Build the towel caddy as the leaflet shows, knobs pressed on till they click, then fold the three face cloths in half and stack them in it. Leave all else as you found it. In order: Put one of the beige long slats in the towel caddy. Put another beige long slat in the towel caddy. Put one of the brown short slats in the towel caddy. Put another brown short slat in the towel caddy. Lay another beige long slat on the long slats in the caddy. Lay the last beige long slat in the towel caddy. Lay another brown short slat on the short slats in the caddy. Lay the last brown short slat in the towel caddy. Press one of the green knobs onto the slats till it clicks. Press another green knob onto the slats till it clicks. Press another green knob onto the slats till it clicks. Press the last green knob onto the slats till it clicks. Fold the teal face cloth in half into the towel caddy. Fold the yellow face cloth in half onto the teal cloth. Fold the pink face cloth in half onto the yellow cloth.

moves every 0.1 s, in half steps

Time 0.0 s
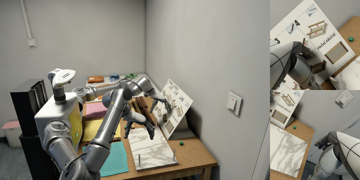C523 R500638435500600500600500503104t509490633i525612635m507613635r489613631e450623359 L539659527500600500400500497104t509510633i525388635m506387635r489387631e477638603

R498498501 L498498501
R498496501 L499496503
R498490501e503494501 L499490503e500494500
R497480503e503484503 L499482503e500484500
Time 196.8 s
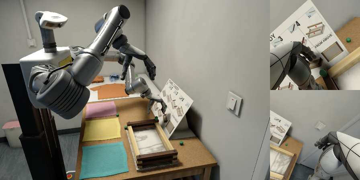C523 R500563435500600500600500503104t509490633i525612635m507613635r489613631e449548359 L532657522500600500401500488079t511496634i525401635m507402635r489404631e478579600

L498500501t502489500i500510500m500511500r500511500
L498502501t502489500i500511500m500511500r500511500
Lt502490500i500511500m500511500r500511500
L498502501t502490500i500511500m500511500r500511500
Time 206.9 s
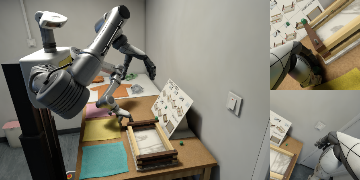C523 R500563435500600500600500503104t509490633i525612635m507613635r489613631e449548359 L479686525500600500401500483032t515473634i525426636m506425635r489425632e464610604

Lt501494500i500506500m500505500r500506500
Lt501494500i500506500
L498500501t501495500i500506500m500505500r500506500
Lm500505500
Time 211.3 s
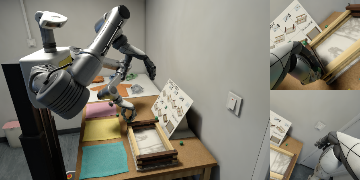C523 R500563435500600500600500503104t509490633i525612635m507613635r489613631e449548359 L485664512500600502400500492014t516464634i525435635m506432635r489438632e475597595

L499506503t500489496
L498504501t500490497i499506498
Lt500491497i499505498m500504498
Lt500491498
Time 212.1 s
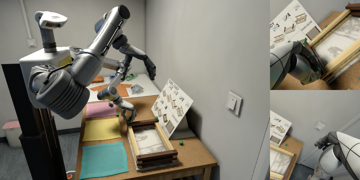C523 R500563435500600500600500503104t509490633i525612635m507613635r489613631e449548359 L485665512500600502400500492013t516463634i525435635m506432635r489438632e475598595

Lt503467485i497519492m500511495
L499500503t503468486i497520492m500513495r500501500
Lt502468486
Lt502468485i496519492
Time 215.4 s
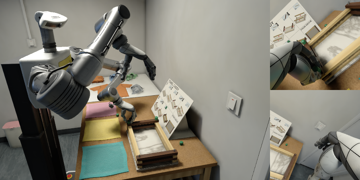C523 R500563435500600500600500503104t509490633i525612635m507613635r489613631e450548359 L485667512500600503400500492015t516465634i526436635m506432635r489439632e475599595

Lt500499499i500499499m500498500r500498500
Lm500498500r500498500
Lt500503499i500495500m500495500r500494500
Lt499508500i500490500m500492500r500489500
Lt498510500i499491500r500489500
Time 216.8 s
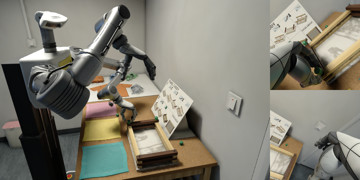C523 R500563435500600500600500503104t509490633i525612635m507613635r489613631e449548359 L485663513500600502400500492032t515474634i525426636m507425635r489425632e475597595

L498460524500504500500e498466530
L496478550497512499500e478464563
L492502575497518499500e456466592
L488516591496522501500e435466605
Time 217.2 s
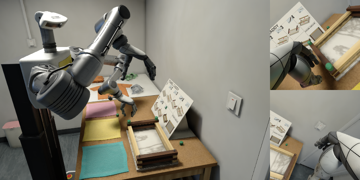C523 R500563435500600500600500503104t509490633i525612635m507613635r489613631e450548359 L485660524501600501400501501032t515474634i525426636m507425635r489425632e471590607

L482520593496520501500e423470608
L472524590498514501500e423474595
L465526587498508501500e422480580
L459528582e421484572
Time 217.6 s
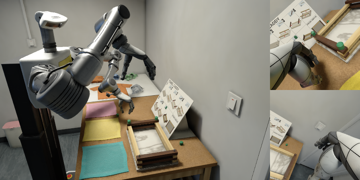C523 R500563435500600500600500503104t509490633i525612635m507613635r489613631e449548359 L479665542500600500401500511032t515474634i525426636m507425635r489425632e456585626

L454530580
L451530577500500500500
L452530574
L454528569e432482541
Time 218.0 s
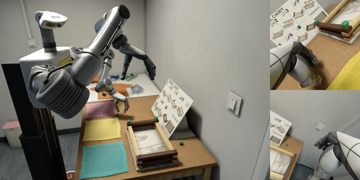C523 R500563435500600500600500503104t509490633i525612635m507613635r489613631e449548359 L470671558500600500401500511032t515474634i525426636m507425635r489425632e439583639

L460524561e444478533
L468520547
L473518537
L478518527
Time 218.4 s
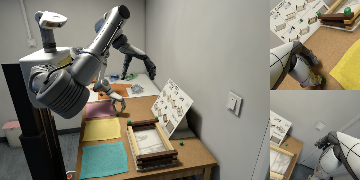C523 R500563435500600500600500503104t509490633i525612635m507613635r489613631e450548359 L463676567500600499401500511032t515474634i525426636m506425635r489425632e428580644

L479522520
L483522512
L488516508
L492510503
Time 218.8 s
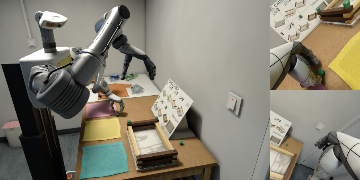C523 R500563435500600500600500503104t509490633i525612635m507613635r489613631e450548359 L461680570500600499401500511032t515474634i525426636m506425635r489425632e425581646

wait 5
L499498498
hold
hold
hold
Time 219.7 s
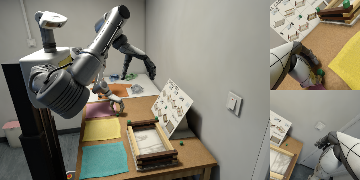C523 R500563435500600500600500503104t509490633i525612635m507613635r489613631e450548359 L461680570500600499401500511032t515474634i525426636m506425635r489425632e425582645

L497506499
L497514499
L498520501
L498522501e511512494
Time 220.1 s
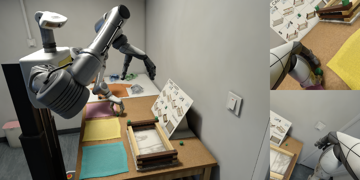C523 R500563435500600500600500503104t509490633i525612635m507613635r489613631e450548359 L461683570500600499401500511032t515474634i525426636m506425635r489425632e425584645

L498520501502500499500
L497516499
hold
hold
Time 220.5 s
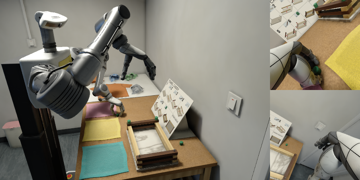C523 R500563435500600500600500503104t509490633i525612635m507613635r489613631e450548359 L461686569500600500401500511032t515474634i525426636m507425635r489425632e427586644

hold
Lt501496500i500504500m500503500r500504500
Lt501494500i500506500m500504500r500506500
Li500506500m500504500r500506500
Lt501495500i500506500m500505500r500506500
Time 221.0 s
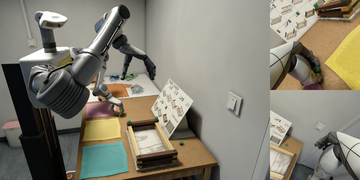C523 R500563435500600500600500503104t509490633i525612635m507613635r489613631e450548359 L461686569500600500401500511023t515469634i525431636m506429635r489430632e427586644

Lt501496500m500504500
Lt500499500i500501500m500502501
Lt501492497i499505498m500501499r500504500
Lt502483494i498510496m500504498
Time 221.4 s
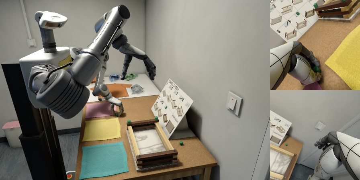C523 R500563435500600500600500503104t509490633i525612635m507613635r489613631e450548359 L461686570500600500401500511016t516465634i525434635m506432635r489436632e427586644

Lt502480493i498512496m500505497
Lt502478492i498514495m500507497
Lt502475490i498516494m500508497
Lt502475490
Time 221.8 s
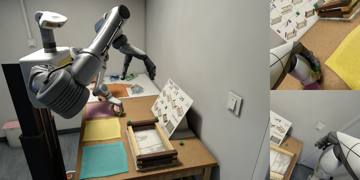C523 R500563435500600500600500503104t509490633i525612635m507613635r489613631e450548359 L461686570500600500401500511013t516463633i525435635m507432635r489438632e427586644

Lt502476491r500501500
L498496501t501479492i498515495
L498488501t501480493i498514495
L499476498t501483494i498512496m499507497
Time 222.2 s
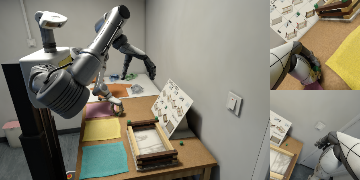C523 R500563435500600500600500503104t509490633i525612635m507613635r489613631e450548359 L461685570500600500401500511013t516463633i526435635m507432635r489438632e426585644

L501466497t500485495i497511496m499506498
L507460491t500487496i498510497
L519458481t500488496i498509497m500505498
L531458468t500488496e537486489
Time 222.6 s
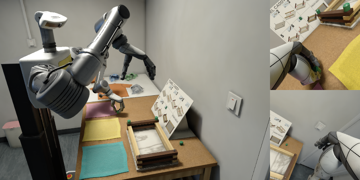C523 R500563435500600500600500503104t509490633i525612635m507613635r489613631e450548359 L463678568500600500401500511014t516464634i525435635m506432635r489438632e427582645

L542458458t500488496i498508497e553488481
L550458450t500488496i499508497
L555456445t500487496i499509497
L557456444500500500500t500485495
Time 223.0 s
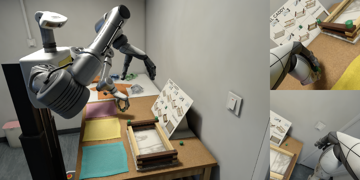C523 R500563435500600500600500503104t509490633i525612635m507613635r489613631e450548359 L473670558500600500401500511014t516464634i525435635m506433635r489438632e438580640

L559454443t500484495i498510497
L558456442t500484495m500506498e573482455
L556460436t500484495i498511496e576482450
L552466431500502500500t499485495e574486444
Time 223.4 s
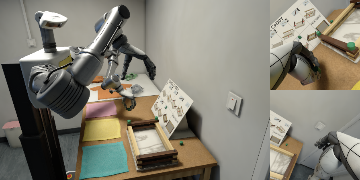C523 R500563435500600500600500503104t509490633i525612635m507613635r489613631e450548359 L486660544500600500401500511014t516464634i525435635m506433635r489438632e453577631

L549470428500506500500t499486496i499510497e569488442
L546478425500510500500t499486496m500505498e565492437
L544482419501512497500t499486496i499509497e563496433
L539488417499512498500t499487496i498508497e560500428
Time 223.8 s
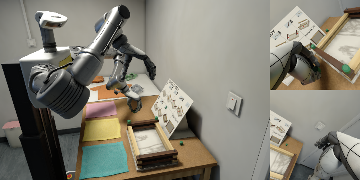C523 R500563435500600500600500503104t509490633i525612635m507613635r489613631e450548359 L496656528500600501402499518014t516464634i526436635m506433635r489438632e466576618

L536492415499512498500t499489497i498507498m501504499
L534492416499512498500t498490497i499506498
L527494414500512500500t498491498m500503499
L522494412500510500500t498492498i499506498e544502421
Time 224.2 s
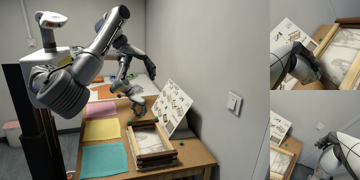C523 R500563435500600500600500503104t509490633i525612635m507613635r489613631e450548359 L502655512500600501403499525015t516464634i525435636m507432635r489438632e477577603

L513496411499506498500t498493498i499505498e541504418
L506496409t498494498i499504499m500502499e536510415
L499500407t498495498i499503499e531516413
L493502409t498494498e526518410
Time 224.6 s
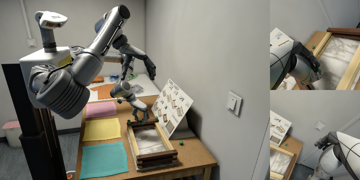C523 R500563435500600500600500503104t509490633i525612635m507613635r489613631e449547359 L504655490500600501404500528015t516465634i525435636m506433635r489438632e484578585

L492502410t498492498i499505498e521520408
L492500410t498488497i499507498m500504499e517514409
L491500408t499486496i499508497m500504498e512514409
L491500408t498486495e507514411
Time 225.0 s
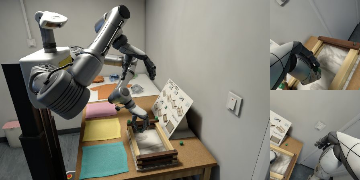C523 R500563435500600500600500503104t509490633i525612635m507613635r489613631e450548359 L503656473500600501404500528014t516464634i525435635m506433635r489438632e488581566

L491500408t498488496m500505498r500501500e502514410
L492500410t498489497e498512410
L491502414t498486496i498509497e494512415
L491500420t498484495m500506498e491510420
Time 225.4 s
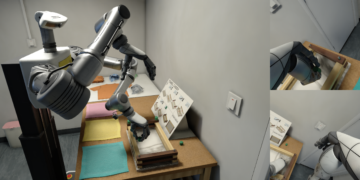C523 R500563435500600500600500503104t509490633i525612635m507613635r489613631e450547359 L502657454500600501404500528014t516464634i525436635m506433635r489439632e488583547

L491500427t498485495m500505498e489506427
L493498437t498486495e488510441
L494498447t498487496e487508445
L496502457t498488496
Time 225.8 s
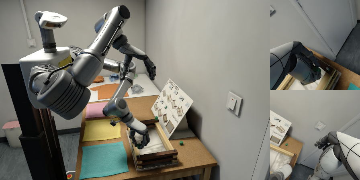C523 R500563435500600500600500503104t509490633i525612635m507613635r489613631e450548360 L500657439500600501404500528014t516464634i525436635m506433635r489439632e485585534

L497504467t498487496
L496508476t497487496
L495516485t497487496i499508498
L497520492t497487496
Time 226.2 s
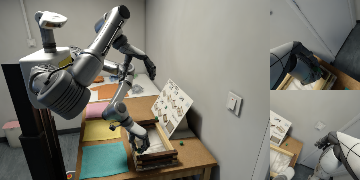C523 R500563435500600500600500503104t509490633i525612635m507613635r489613631e450548360 L500659434500600501404500528014t516464634i525436635m506433635r489439632e483587528

L497518499t497487496
L499510503t497488496
Lt497489497i499507498
Lt497490497m500504499
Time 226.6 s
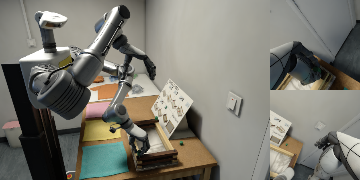C523 R500563435500600500600500503104t509490633i525612635m507613635r489613631e450548360 L500662434500600501404500528014t516465634i525436636m506433635r489439632e483589527

Lt496490497i499506498
Lt496491497
Lt497492498i499505499
Lt497492498m500503499
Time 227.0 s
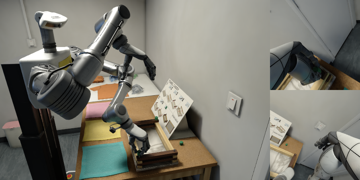C523 R500563435500600500600500503104t509490633i525612635m507613635r489613631e450548360 L500662434500600501404500528015t516465634i525436636m506433635r489439632e483589528

L497498503t497492498i499504499
Lt498493498m500502499
L497498503t498495499i500503499
Lt499496499i500502499m500501499
Lt499496499
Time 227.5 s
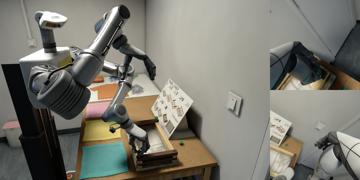C523 R500563435500600500600500503104t509490633i525612635m507613635r489613631e450548360 L500662434500600501404500528016t516466634i525436636m506433635r489439632e483589528

Lt499497499i499501499m500501500
L499498503498500501500t499495499i499502499
Lt499492498i499504499m500502500
L499500503497500499500t500489497i499506498m500503499
